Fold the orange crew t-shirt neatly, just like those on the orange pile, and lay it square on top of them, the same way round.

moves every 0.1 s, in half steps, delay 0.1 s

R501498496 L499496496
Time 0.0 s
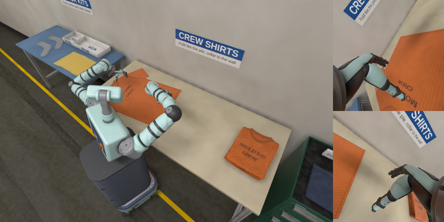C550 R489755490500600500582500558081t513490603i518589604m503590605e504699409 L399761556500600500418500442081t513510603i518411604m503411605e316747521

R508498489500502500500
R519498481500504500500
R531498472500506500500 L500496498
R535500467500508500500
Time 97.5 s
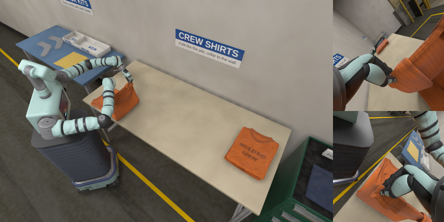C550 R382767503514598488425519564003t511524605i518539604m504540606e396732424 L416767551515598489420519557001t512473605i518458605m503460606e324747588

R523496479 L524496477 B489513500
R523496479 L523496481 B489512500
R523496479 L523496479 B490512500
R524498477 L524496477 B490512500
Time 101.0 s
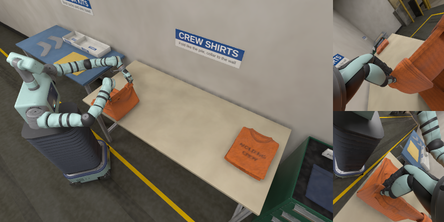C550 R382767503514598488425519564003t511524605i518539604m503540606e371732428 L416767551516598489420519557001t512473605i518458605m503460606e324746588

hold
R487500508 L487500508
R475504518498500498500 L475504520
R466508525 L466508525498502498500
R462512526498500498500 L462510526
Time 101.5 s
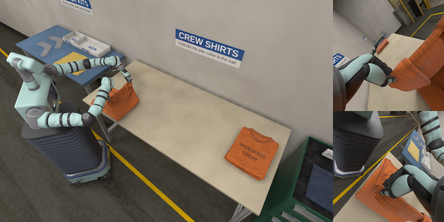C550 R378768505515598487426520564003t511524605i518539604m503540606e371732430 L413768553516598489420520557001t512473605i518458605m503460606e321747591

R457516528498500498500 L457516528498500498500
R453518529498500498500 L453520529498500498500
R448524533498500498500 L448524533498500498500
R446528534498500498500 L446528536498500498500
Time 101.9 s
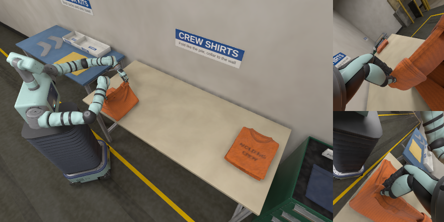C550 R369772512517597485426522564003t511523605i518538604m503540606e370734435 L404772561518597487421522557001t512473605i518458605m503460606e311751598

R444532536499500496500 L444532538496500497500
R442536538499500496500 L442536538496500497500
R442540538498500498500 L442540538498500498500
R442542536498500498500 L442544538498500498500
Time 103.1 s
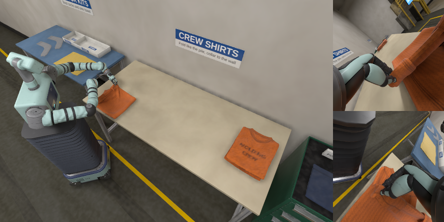C550 R336803536524595478428532562003t511523605i518538604m503540606e359749461 L370803585526595481423532555001t512473605i518458605m503460606e271767607

R476536512499500496500 L476536512499500496500
R480532509 L482532511499500496500
R485528508500500498500 L487528506498500498500
R489524504498500498500e489496517 L489526504
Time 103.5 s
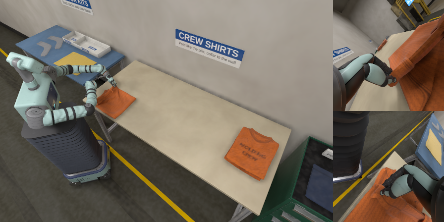C550 R331811539526594477429535561003t511523605i518538604m503540606e354754466 L366811588529594480424535555001t512473605i518458605m503459606e265772604

R492522501e496486516 L491522503498500498500
R496518501501500496500e494492511 L494516501
R496512499e494496511 L496512499500500498500
R498508498498500498500e497494510 L496510497
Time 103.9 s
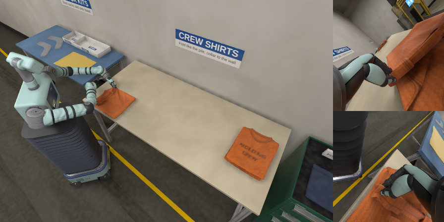C550 R330816541528593476430537561003t511523605i518538604m503540606e352753469 L365816589530593479425537554001t512473605i518458605m503459606e264775602

R498504498e497498508
Re497500504 L498498498
hold
hold
R496500499505500507500 L496498499503500505500
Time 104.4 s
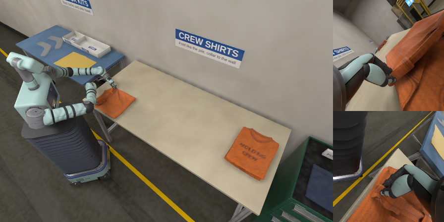C550 R330818541529593475430538560003t511523605i518538604m503540606e352752470 L364818589530593479425537554001t512473605i518458605m503459606e264776601

R496500501510500512500e506508489 L496500501508500511500
R496500501512500514500e508502485 L496500501510500516500
R496500499512500512500 L496498499510500514500
R498498498507500507500 L496496499507500507500
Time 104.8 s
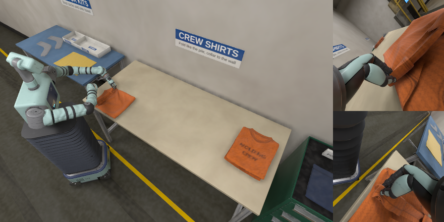C550 R329818541522596481427529562003t511523605i518538604m503540606e353753468 L364819589523596483422529556001t512473605i518458605m503459606e265773604

hold
hold
hold
hold
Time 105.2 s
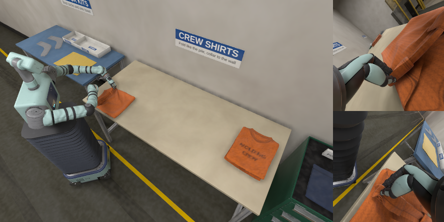C550 R329818541519597484427525563003t511523605i518538604m503540606e354754466 L363819590520597486421524557001t512473605i518458605m503460606e266771605

R500496498503500505500t505533487i498485492m501492495 L501496496503500505500t504470487i498518491m501507495
R501496496507500507500t502512496i500506501m500510500 L503494494505500509500t501491497i500497500m500490500
R503496494507500507500t502487500i501533503m500528501 L503494494505500509500t500517501i500473502m500472501
R503496496507500507500t501476500i500536501m500536500 L501496496507500507500t501527500i500467500m501470500
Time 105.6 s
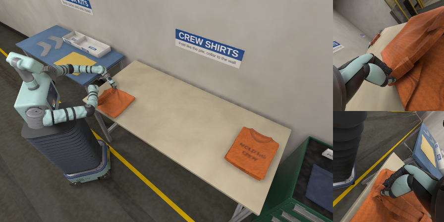C550 R329818541516598486426521564005t511525605i518541605m504543606e354755464 L364818589517598488421521557003t512472605i518457606m503457606e267770605

R502496498507500507500t501471499i499530498m500528498 L501494496507500507500t501530499i499471498m501477499
R503496496507500509500t500484498m500514497 L501494496507500509500t500516498i500484497m501485498
R501498496507500509500t500495499i500505499 L501496494507500509500t500506499i500494499m500492499
R501498496507500507500 L501496494507500509500
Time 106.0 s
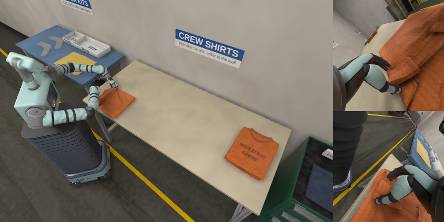C550 R330818541510599491425513565063t513501605i517577605m504577605e355758461 L364818589511599493420513558061t513499604i517424605m504426606e270767607

R503496496509500507500 L501494494505500509500
R503496496507500507500 L501494496505500507500t500499500
R503496496507500507500m500499501 L501496494507500507500
R503496496507500507500 L501496494507500509500
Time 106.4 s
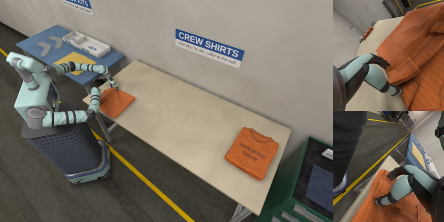C550 R330818541504600497424505565065t513501605i518578606m504578605e355761458 L364818589504600497419505558065t513500604i518422605m504422605e273765608

R503496496503500505500 L501496494
R503498496 L501494494
hold
hold
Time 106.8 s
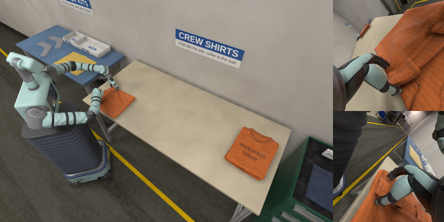C550 R331818541500600500424500565064t513501605i518578606m504577606e355762456 L365818588500600500419500559064t513499604i518422605m504422605e275764608

L498498498
hold
hold
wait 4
R502500498509500509500 L499500496507500509500
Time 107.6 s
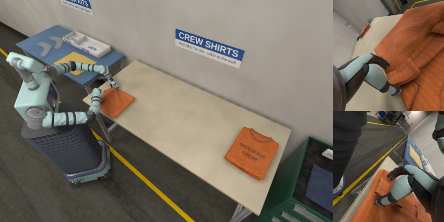C550 R331818541500600500424500565064t513501605i518578606m504577606e355762456 L365818588500600500419500559064t513499604i518422605m504422605e275764608

R504504499515500519500 L499502494513500518500
R504504499516500517500 L501502492513500518500
R502502500512500512500 L499500494512500514500
R496500501507500507500 L492498497507500509500
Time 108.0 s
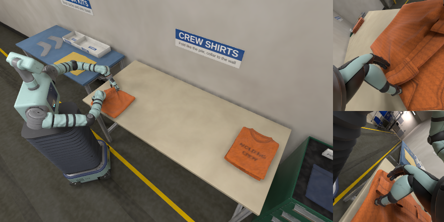C550 R332819542491599508425487565064t513501605i518578606m504577606e353767453 L364819587490599507420488558064t513499604i518422605m504422605e280762608

R489500504 L488498500
R482500509 L485498506
R480498511500500500500 L480496511
R478496513 L478496515
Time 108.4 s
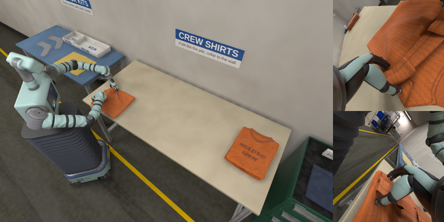C550 R330820543487599511425483564064t513501605i518578606m504577606e352769454 L363820587486598510420483558064t513499604i518422605m504422605e280761608

R476496512 L478498515
R478496513e496496516 L478496513
R478496511e496496516 L478494513
R478494511e494498515 L480492513
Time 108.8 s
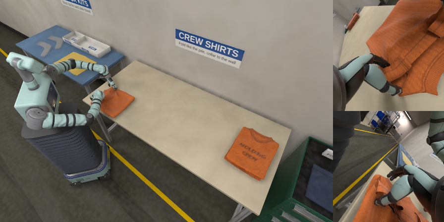C550 R325820547487599511425483564065t513500605i518578606m504577606e350769457 L357820591486599510420483558064t513499604i518422605m504422605e275760610

R480492511t500501500e494496515 L480492511
R480492511e496492516 L480492509
R480490511e498488516 L480492511
R480492509e497486518 L480492511
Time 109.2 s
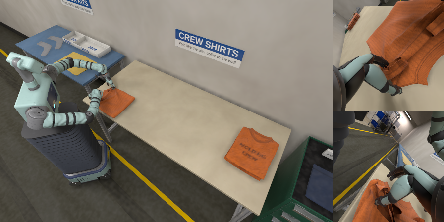C550 R321819550487599511425483564064t513501605i518578606m504577606e349768460 L353819595486599510420483558064t513499604i518422605m504422605e271757612

R480496509e497486520 L478494511500500498500
R480496511498500498500e495484521 L480496511499500496500
R478496513497500495500e494484525 L480496511496500497500
R478496511497500495500e494482525 L478496513496500497500
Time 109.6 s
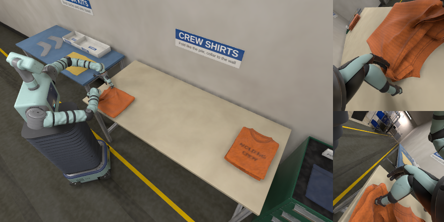C550 R317818553488599510425484564064t513501605i518578606m504577606e349765464 L349818598488599510420484558064t513499604i518422605m504422605e266755612

R478498511e492484525 L478500513499500496500
R478502513498500498500e488486524 L478502513499500496500
R478504513499500496500e484488528 L478504513498500498500
R478502513499500496500e486488526 L478504513498500498500
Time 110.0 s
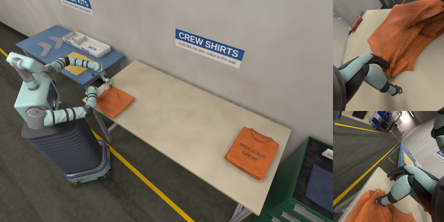C550 R312819556490599508425487565064t513501605i518578606m504577606e347761469 L345819601490599507420488558064t513499604i518422605m504422605e261754613

R478500513498500498500e484486526 L478500513498500498500
R478498511498500498500e484490524 L478498513498500498500
R480494511498500498500 L480494511498500498500
R485492508498500498500 L485492506498500498500
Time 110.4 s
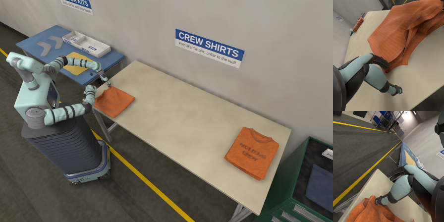C550 R308820559492600506424490565064t513501605i518578606m504577606e344758475 L340819604492600506419490558064t513499604i518422605m504422605e256753613

R490488502499500496500 L490488502498500498500
R494482501497500495500 L494482501499500496500
R496478499497500495500 L496478499497500495500
R494474499497500495500 L494476499497500495500
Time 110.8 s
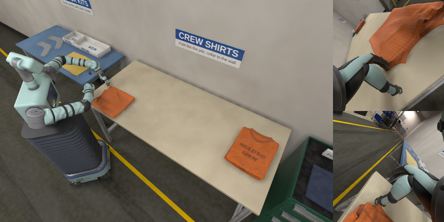C550 R305818561495600504424494565064t513501605i518578606m504577606e343755478 L338817606495600504419493558064t513499604i518422605m504422605e253751613

R494470499497500495500 L496470499497500495500
R496468499497500495500 L496466499497500495500
R498468498497500495500 L496468499497500493500
R498478498 L498480500497500495500
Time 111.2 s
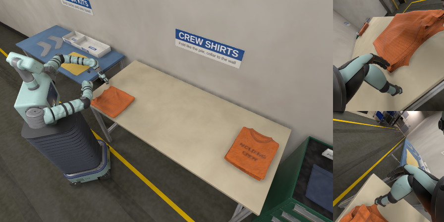C550 R305812561499600501424498565064t513501605i518578606m504577606e344750479 L337812606498600501419498559064t513499604i518422605m504422605e251748613

R498492498498500498500
hold
L498496498
R501496496500502500500t500502500i500498500m500498500 Lt500496500i500502500m500503500
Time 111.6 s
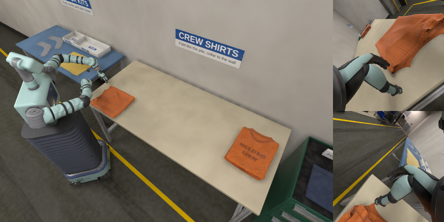C550 R305810561500600500424500565064t513501605i518578606m504577606e344747480 L337810606500600500419500559064t513499604i518422605m504422605e250747613

R505494493500506500500t500504500i500496500m500496500 L501496494t500494500i500505500m500505500
R510492489500512500500t500505500i500496500m500495500 L505494493m500505500
R512492486502514500500t500505500i500496500m500495500 L507492493t500496500i500504500m500505500
R512492486502516500500t500501500i500501500m500500499 L509492491t500496500m500501500
